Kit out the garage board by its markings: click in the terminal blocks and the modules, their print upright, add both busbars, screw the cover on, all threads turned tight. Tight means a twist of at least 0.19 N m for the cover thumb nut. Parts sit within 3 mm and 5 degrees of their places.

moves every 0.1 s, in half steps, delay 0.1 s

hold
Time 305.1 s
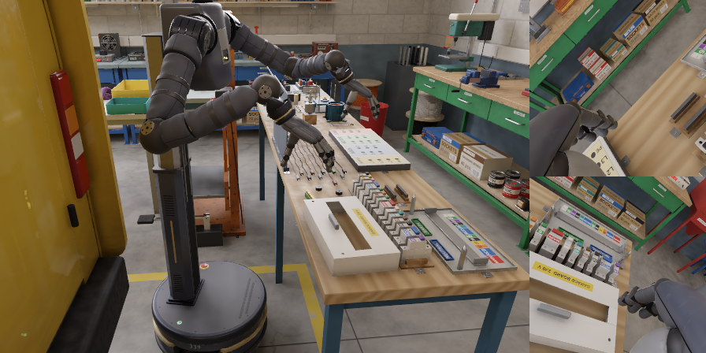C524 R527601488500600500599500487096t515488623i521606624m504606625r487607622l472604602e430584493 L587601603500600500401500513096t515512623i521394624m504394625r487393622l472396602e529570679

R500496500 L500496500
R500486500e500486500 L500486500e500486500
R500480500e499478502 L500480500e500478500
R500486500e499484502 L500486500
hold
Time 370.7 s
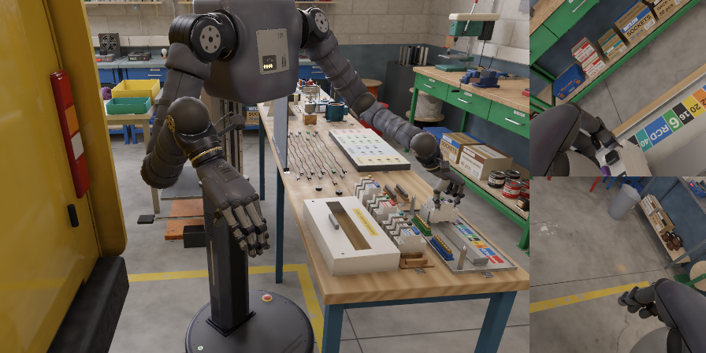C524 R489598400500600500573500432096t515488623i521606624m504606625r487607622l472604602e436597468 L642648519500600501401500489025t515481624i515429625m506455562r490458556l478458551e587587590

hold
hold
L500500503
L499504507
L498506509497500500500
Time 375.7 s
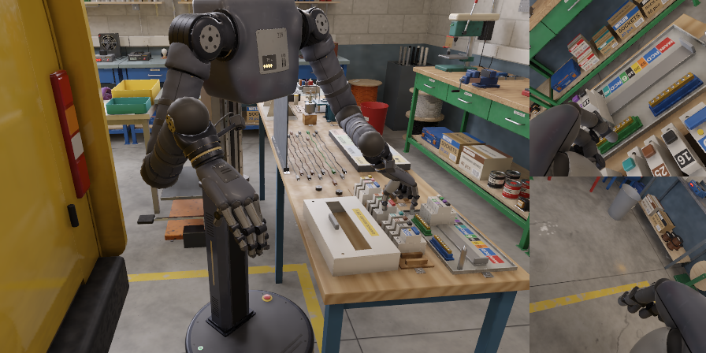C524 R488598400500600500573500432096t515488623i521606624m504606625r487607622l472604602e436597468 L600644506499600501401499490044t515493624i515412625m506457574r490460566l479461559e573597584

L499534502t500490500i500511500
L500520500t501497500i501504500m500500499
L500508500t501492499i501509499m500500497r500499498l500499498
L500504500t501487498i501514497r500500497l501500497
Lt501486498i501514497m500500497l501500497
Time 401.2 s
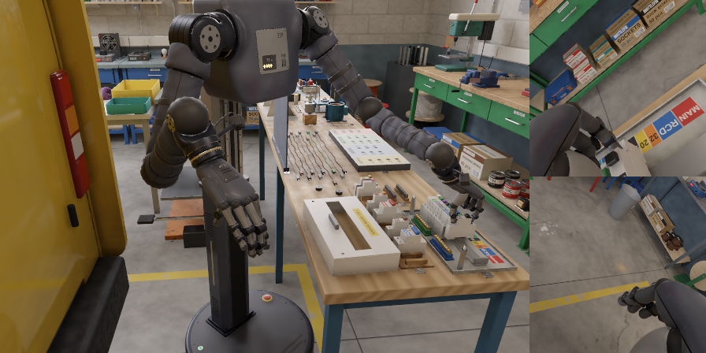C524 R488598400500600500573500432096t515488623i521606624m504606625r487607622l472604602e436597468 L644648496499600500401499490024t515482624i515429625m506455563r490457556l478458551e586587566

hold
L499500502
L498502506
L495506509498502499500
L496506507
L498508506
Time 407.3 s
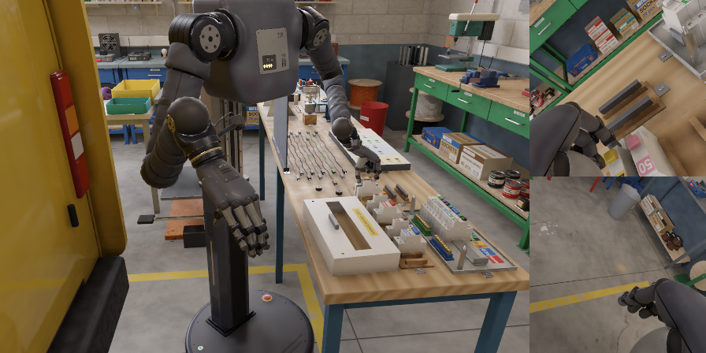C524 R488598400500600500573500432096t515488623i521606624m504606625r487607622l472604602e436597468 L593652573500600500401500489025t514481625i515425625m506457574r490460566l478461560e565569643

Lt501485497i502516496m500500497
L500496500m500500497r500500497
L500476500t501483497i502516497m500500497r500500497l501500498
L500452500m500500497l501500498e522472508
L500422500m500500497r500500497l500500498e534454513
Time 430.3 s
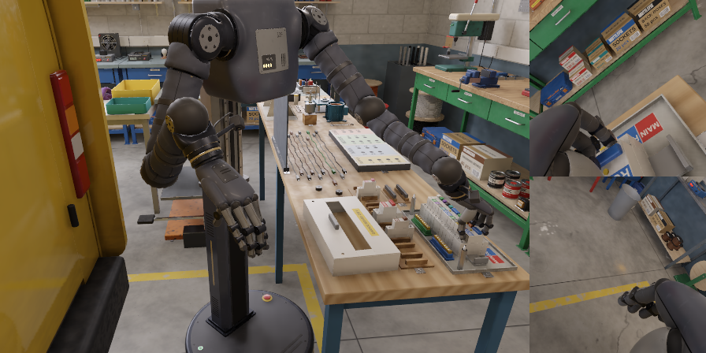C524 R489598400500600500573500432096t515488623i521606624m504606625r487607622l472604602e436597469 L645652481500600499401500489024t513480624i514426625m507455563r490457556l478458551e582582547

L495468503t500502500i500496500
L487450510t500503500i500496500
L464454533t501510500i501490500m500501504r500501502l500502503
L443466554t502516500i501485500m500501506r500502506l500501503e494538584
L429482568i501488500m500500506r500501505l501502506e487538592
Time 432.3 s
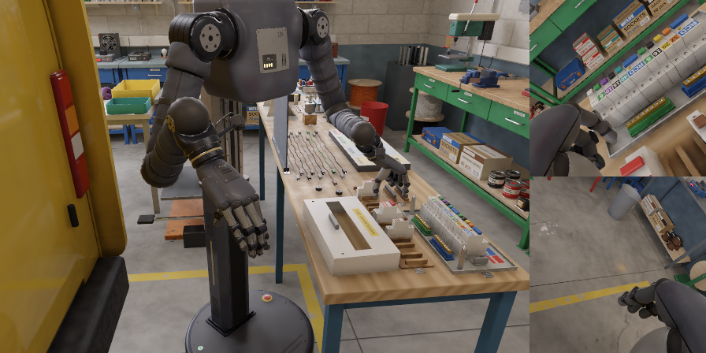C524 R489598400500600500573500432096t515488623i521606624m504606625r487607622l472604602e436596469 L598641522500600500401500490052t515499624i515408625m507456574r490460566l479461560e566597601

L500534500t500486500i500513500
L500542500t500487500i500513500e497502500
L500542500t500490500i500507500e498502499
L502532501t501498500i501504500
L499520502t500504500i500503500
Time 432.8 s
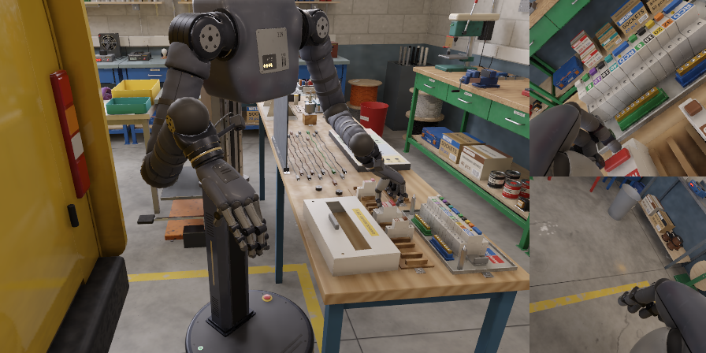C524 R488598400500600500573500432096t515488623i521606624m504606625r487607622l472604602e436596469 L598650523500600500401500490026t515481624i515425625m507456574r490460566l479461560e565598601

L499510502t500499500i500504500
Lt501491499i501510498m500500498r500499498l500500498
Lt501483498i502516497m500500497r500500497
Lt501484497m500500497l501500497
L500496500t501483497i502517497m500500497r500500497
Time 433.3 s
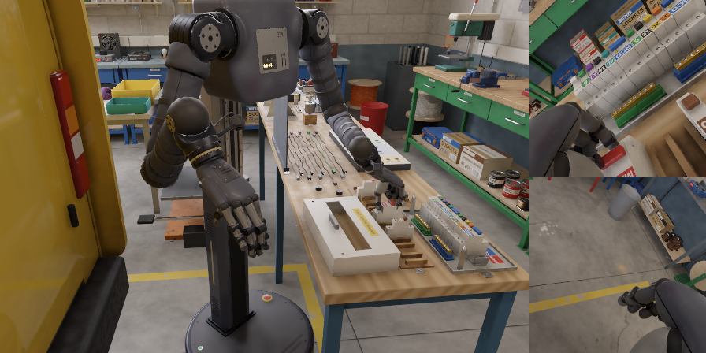C524 R488598400500600500573500432096t515488623i521606624m504606625r487607622l472604602e436596468 L598652523500600500401500490024t515481624i515428625m507456572r490460564l479461558e565598601

L500480500t501482497i502517496m500500497r500500497l501499497
L503458500t501483497m500500497r500500497
L511432502m500500497r500500497l500500498
L523414507502498501500m500500497r500500497l500500498e530486499
L545418512502492501500e538484496
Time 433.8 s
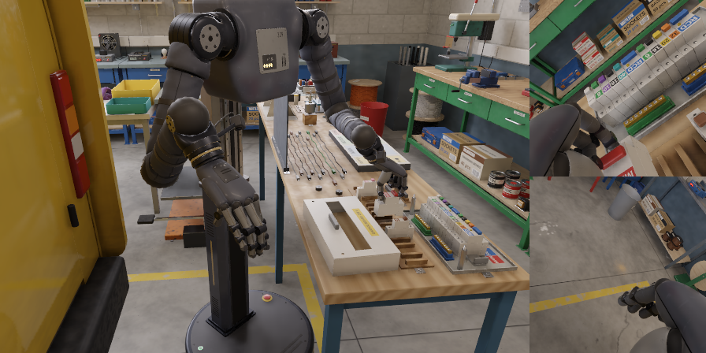C524 R488598400500600500573500432096t515488623i521606624m504606625r487607622l472604602e436596468 L599641523500600500401500490024t515481624i516428625m507456567r490460560l479460554e566597601

L568436516500486500500m500500497r500499498l500499498e536484494
L582460520500482500500e532484493
L591478523500478500500e531484492
L595490524500478500500m500499499r499499499l500499499e529486491
L597496525500480500500e530484489
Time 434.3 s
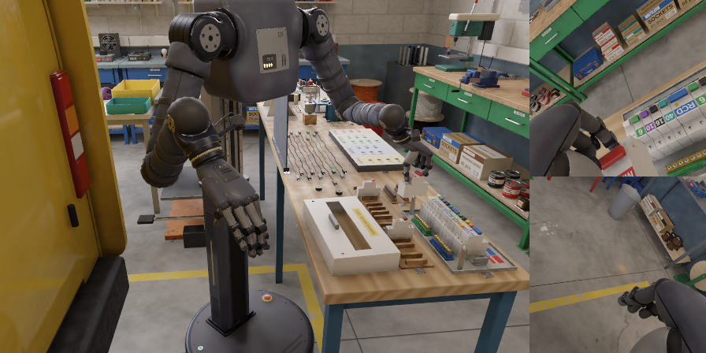C524 R489598400500600500573500432096t515488623i521606624m504606625r487607622l472604602e436596469 L620628528499600500403499474024t515481624i516428625m507456564r491459557l479459552e576593600

L597498525501482498500
L595498524500482497500r500499499
L594498522498480499500
L590496521500482500500
L569498517500486500500
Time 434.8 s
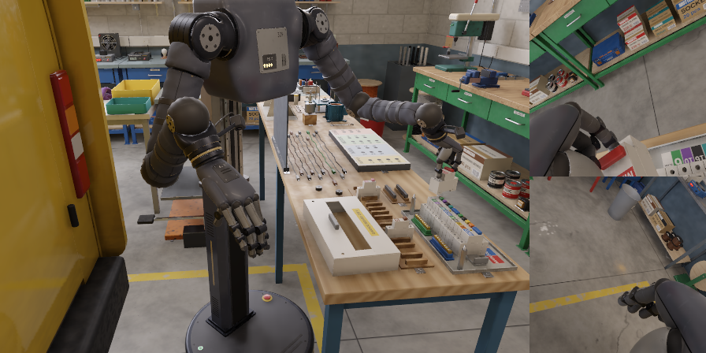C524 R489598400500600500573500432096t515488623i521606624m504606625r487607622l472604602e436596469 L647628535499600500410499457024t515481624i516428625m507455563r490458556l478459551e584588596

L545498512501490498500
L522498505
L506498502
L499498502498500499500
hold
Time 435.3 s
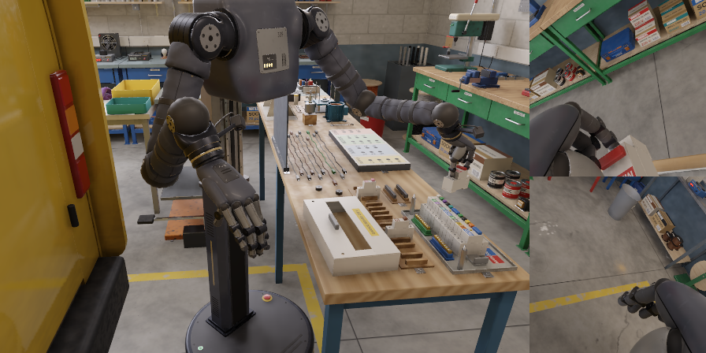C524 R489598400500600500573500432096t515488623i521606624m504606625r487607622l472604602e436596469 L656628537500600500412500452024t515481624i516428625m507455563r490458556l478459551e587586592

B500500499
B500500491
B500500477
L498498496 B500500460
R494502498 L497496495 B500500446
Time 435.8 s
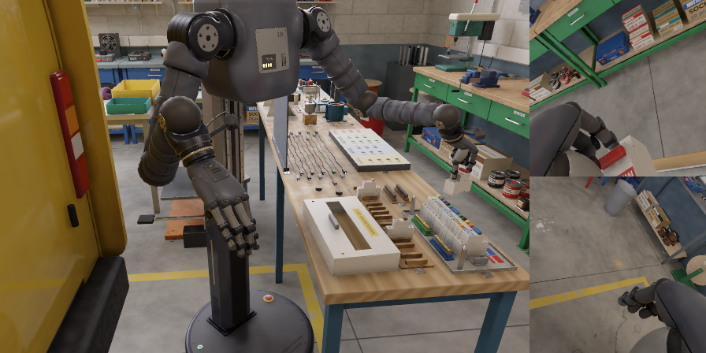C524 R482598400500600500570500429096t515488623i521606624m504606625r487607622l472604602e434596470 L655628530500600500410500456024t515481624i516428625m507455563r490458556l478459551e588586589

B500500437
R496500499 L497496497 B500500433
L498498499 B500500434
B500500439
B500500448
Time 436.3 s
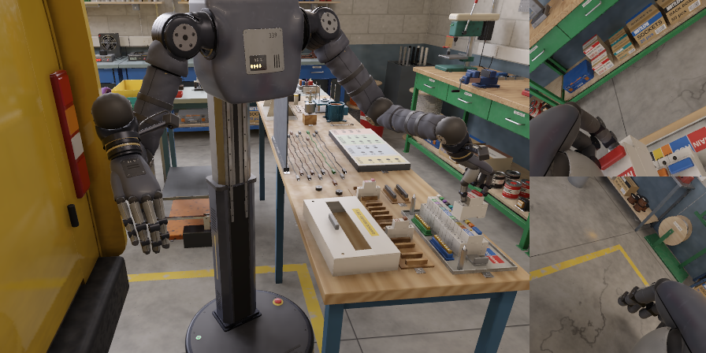C524 R444598405500600500551500414096t515488623i521606624m504606625r487607622l472604602e416596484 L644628488500600500402500479024t515481624i516428625m507455563r490458556l478459551e594586563

Lt502483497r500499500 B500500461
R502500501 L500500503 B500500476
L502500504
R504500501 L503498505
L505498504
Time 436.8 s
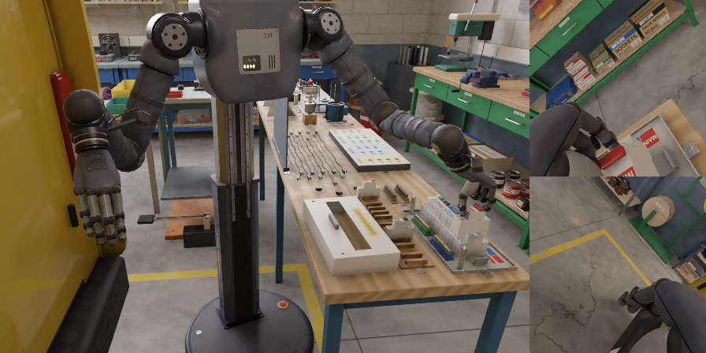C524 R429598410500600500542500409096t515488623i521606624m504606625r487607622l472604602e408596494 L636628473500600500401500489024t516481624i516429625m507455563r490457556l478459551e594586549

hold
hold
hold
L520498488
L542506481500502500500
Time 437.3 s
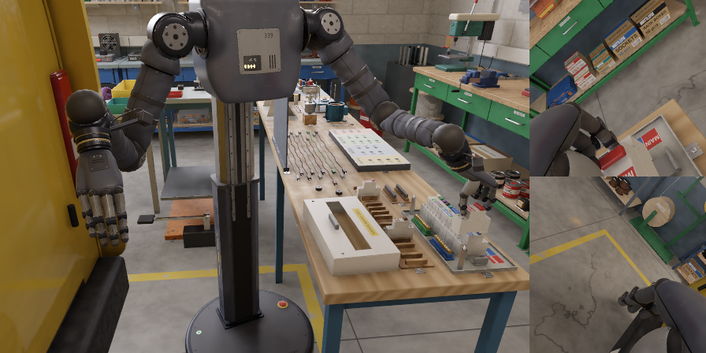C524 R430598410500600500542500409096t515488623i521606624m504606625r487607622l472604602e408596493 L637628473500600500401500489025t516481624i516429625m507455563r490457556l478459551e595586550

L547540485
L536574494500502500500
L519574503
L505554507
L499528507
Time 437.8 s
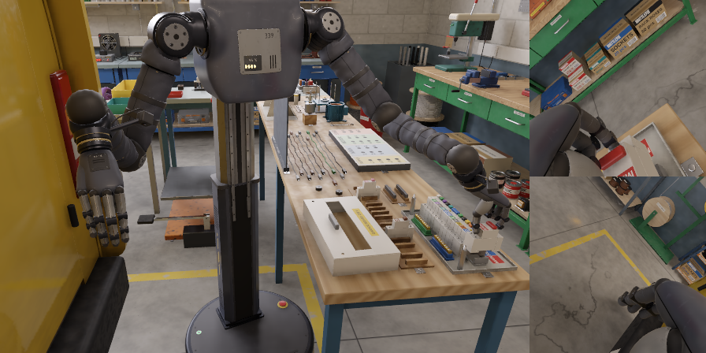C524 R430598410500600500542500409096t515488623i521606624m504606625r487607622l472604602e408596493 L647642471499600500401499490025t516481624i516429625m507455563r490457556l478459551e594586544

L499508504
hold
hold
hold
L499500504
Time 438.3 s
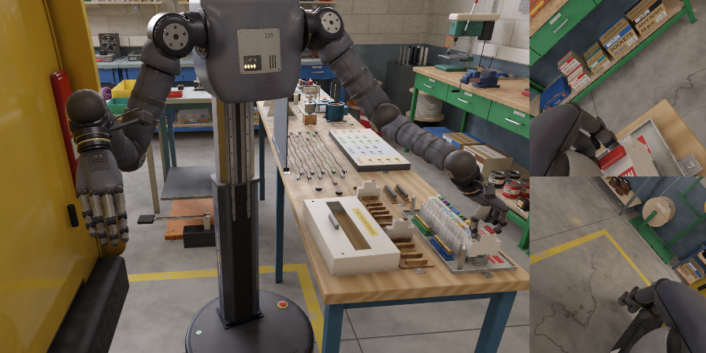C524 R430598410500600500542500409096t515488623i521606624m504606625r487607622l472604602e408596493 L646644471500600500400500490025t516481624i516429625m507455563r490457556l478459551e593586545

L498502509
L498504509500502497500
L499506504
L500508503500500500500
L500510500
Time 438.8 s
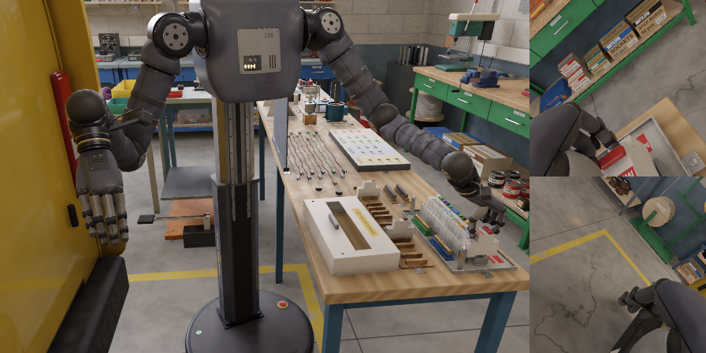C524 R430598410500600500542500409096t515488623i521606624m504606625r487607622l472604602e408596493 L646646473501600500400501491025t516481624i516429625m507455563r490457556l478459551e593587546

L500510500
L500510500
L499510502
L500508500
L500510500
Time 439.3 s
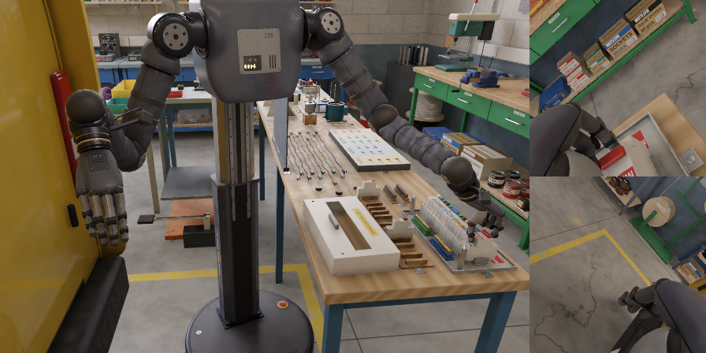C524 R430598410500600500542500409096t515488623i521606624m504606625r487607622l472604602e408596493 L646649473501600500400501491025t516481624i516429625m507455563r490457556l478459551e592587545

L500510500
L497510500
L497510500
L499510502
L497512503
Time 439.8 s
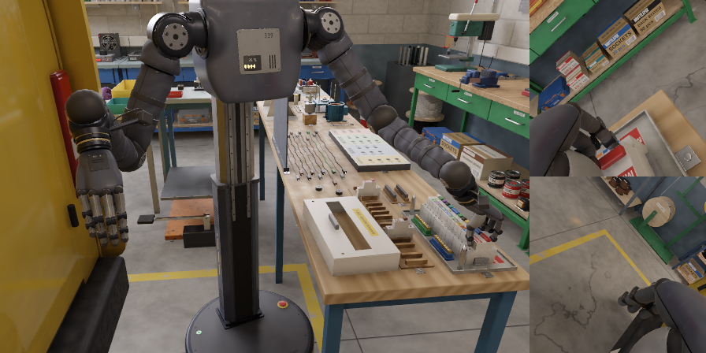C524 R430598410500600500542500409096t515488623i521606624m504606625r487607622l472604602e408596493 L646651473501600500400501491025t516481624i516429625m507455563r490457556l478459551e591588545

L497516503
L497520503
L496524505
L496528505
L495532506
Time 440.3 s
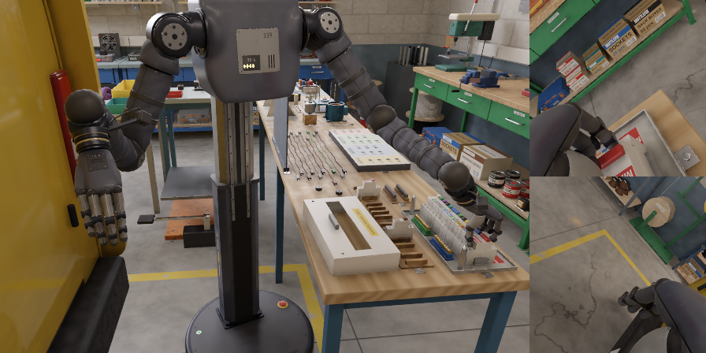C524 R429598410500600500542500409096t515488623i521606624m504606625r487607622l472604602e408596493 L646652473501600499400501491024t516481624i515428625m507455563r490457556l478459551e591588544

L493534505
L495538506
L494544508
L492548509
L507506498500500500500
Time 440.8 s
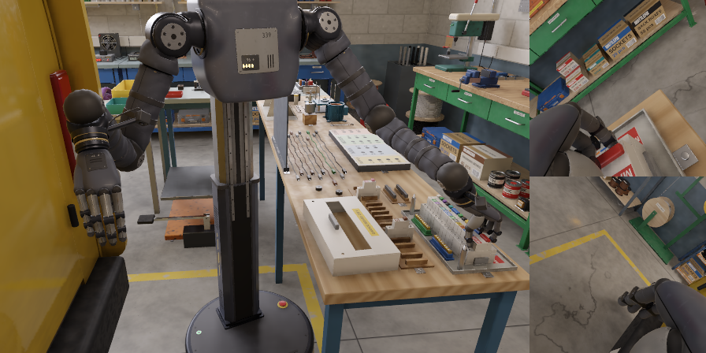C524 R429598410501600500542500409096t515488623i521606624m504606625r487607622l472604602e408596493 L646652473502600498400502491024t515480624i515427625m507455563r490457556l478459551e590588544

hold
L507508495t501483496
Lt503481496i502514497
hold
hold
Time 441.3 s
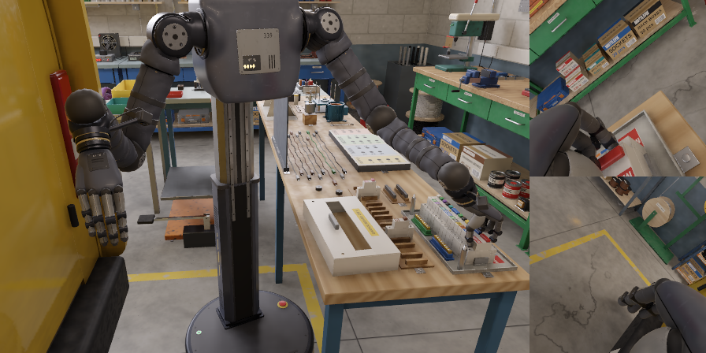C524 R430598410500600500542500409096t515488623i521606624m504606625r487607622l472604602e408596493 L646652472502600498400502491025t515482624i515429625m507455563r490457556l478459551e590588544

hold
Le488506495
Le472516489
Le465520486
Le462520483
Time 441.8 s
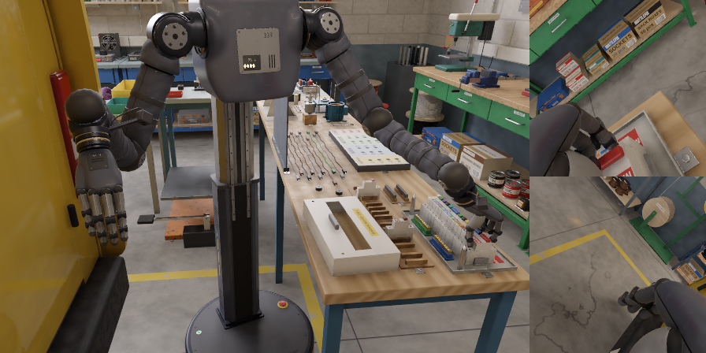C524 R430598410500600500542500409096t515488623i521606624m504606625r487607622l472604602e408596493 L646652472502600498400502491025t514482624i515429625m507455563r490457556l478459551e588590544

Le462518480
Le460516479
hold
hold
Lt503482497i502514497e492502494
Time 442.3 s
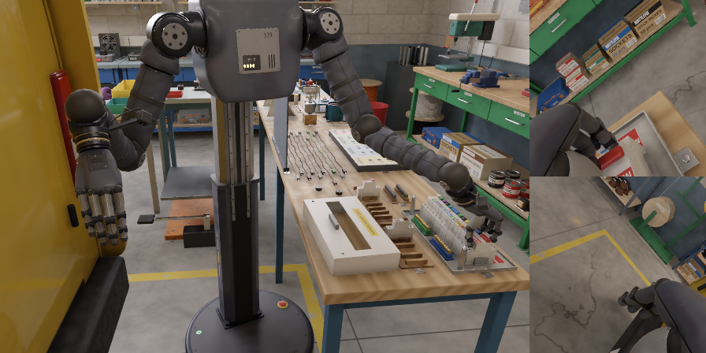C524 R430598410500600500542500409096t515488623i521606624m504606625r487607622l472604602e408596493 L646652472502600498400502491025t514482624i515429625m507455563r490457556l478459551e579594540

L503502497t502491499i501506499
L503498497t500501500i500499500
L503494497t500502500i500498500
L501488498500502500500t500502500i500497500
L499472507500506500500t500503500i500496500
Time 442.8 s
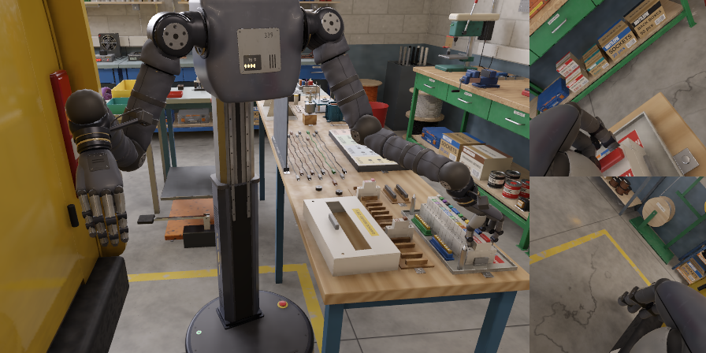C524 R430598410500600500542500409096t515488623i521606624m504606625r487607622l472604602e408596493 L647651472502600498400502491029t514485624i515427625m507455563r490457556l478459551e578594539

L496456517500514500500t500507500i500490500m500501503r500501502l500501501
L494460537500524500500t501515500i500483500m500501507r500503504l500501503
L490476557502530501500t501521500i500477500m500502507r500502506l501503504
L487490573502534501500t501521499i501477499m500500506r500501503l501501505
L485496579500536500500m499500505r500500502
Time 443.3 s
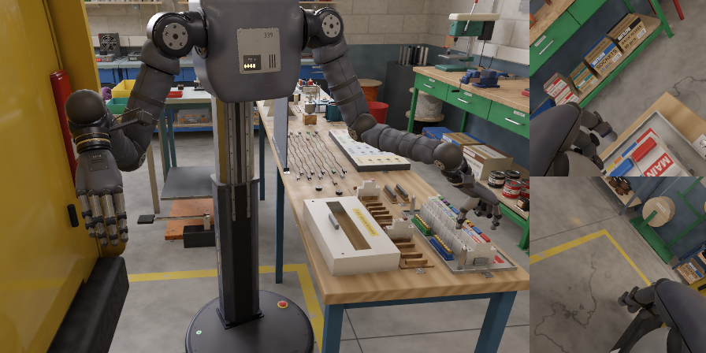C524 R430598410500600500542500409096t515488623i521606624m504606625r487607622l472604602e408596493 L645643481502600499401502511058t515504625i514404626m507457570r490460561l479461555e579596553

L484500581500536500500r500500502l500500503e508488617
L484500581502534501500t500501500e512476615
L486498580502534501500m500500501r500500502l500500502
L486498580499536502500r500500502
L485500582499536502500r500500502
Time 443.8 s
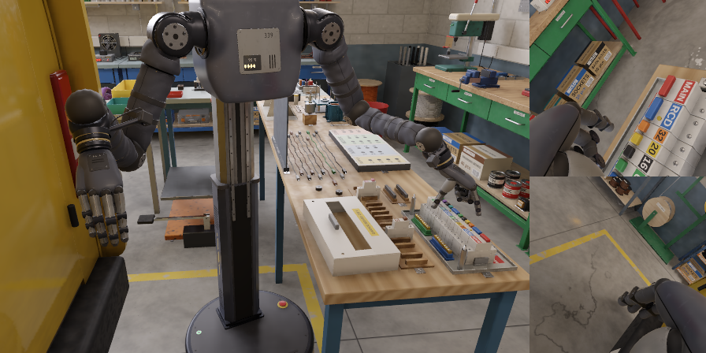C524 R430598410500600500542500409096t515488623i521606624m504606625r487607622l472604602e408596493 L640642504502600499410502543072t515512623i515395624m506457574r490460564l479461559e580592584

L484500581502534501500r500500502
L484498581502534501500
L484498581500534500500
L485500582500534500500
L485500582502534501500
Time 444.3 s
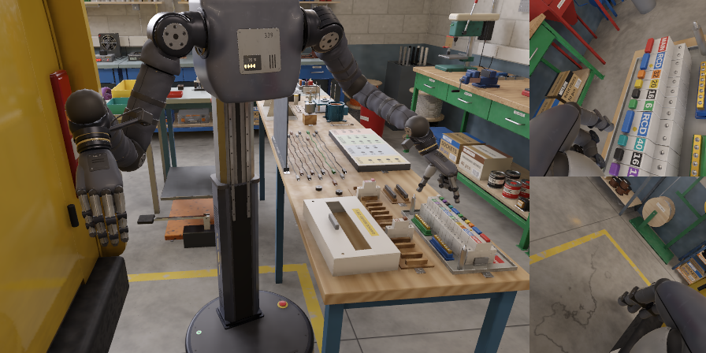C524 R430598410500600500542500409096t515488623i521606624m504606625r487607622l472604602e408596493 L636642526501600499429502571072t515512623i515395624m506457574r490460566l479461559e582574611

L485500582502536501500
L485500579502534501500
L488500563502528501500e535406517
L490500549502522501500e505452515
L491500545500518500500e473494522
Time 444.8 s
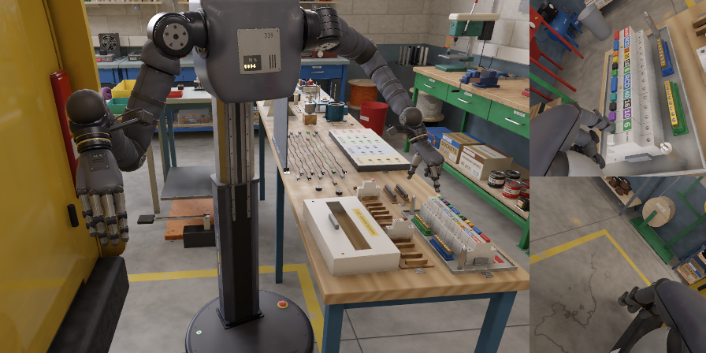C524 R430598410500600500542500409096t515488623i521606624m504606625r487607622l472604602e408596493 L632641546501600500454500589072t515512623i515395624m506457574r490460566l479461559e591546623

L490500549500520500500e457512526
R499500502 L489502556502524501500e444528526
L488504561502528501500e432542524
L486512559500534500500e430556514
L487522555500534500500e439564501
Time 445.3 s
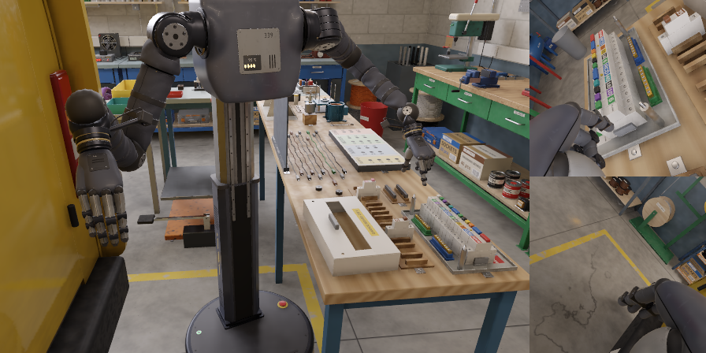C524 R430598410500600500542500409096t515488623i521606624m504606625r487607622l472604602e408596493 L629642561500600501474500597072t515512623i515395624m506457574r490460566l479461559e578550629

L491544548500524500500e446576483
L492566540500514500500e458576472
L492566525e478556473
L497550510
L500528503
